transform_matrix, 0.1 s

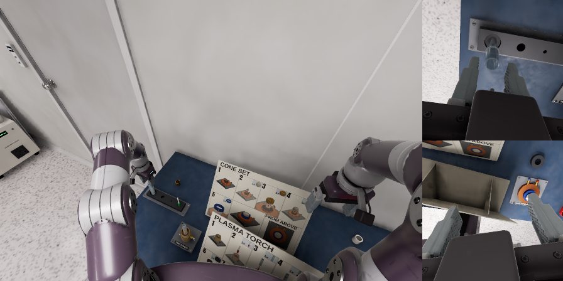R 296 -304 407, 0 0 -100, 0 -100 0, 94. L 514 356 127, 0 0 -100, -36 -93 0, 38. Base. Camera 24 7 913, 72 6 -70, 8 -100 0
right matrix: 1.000 0.000 -0.002 0.296 0.000 -1.000 0.000 -0.304 -0.002 0.000 -1.000 0.407; gripper: 0.094
left matrix: 0.934 -0.357 0.004 0.514 -0.357 -0.934 0.001 0.356 0.003 -0.002 -1.000 0.127; gripper: 0.038
base: 0.000 0.000 0.000

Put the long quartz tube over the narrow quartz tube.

right matrix: 1.000 0.000 -0.001 0.296 0.000 -1.000 0.000 -0.304 -0.001 0.000 -1.000 0.407
left matrix: 0.934 -0.357 0.007 0.516 -0.357 -0.934 0.002 0.356 0.006 -0.004 -1.000 0.104; gripper: 0.037
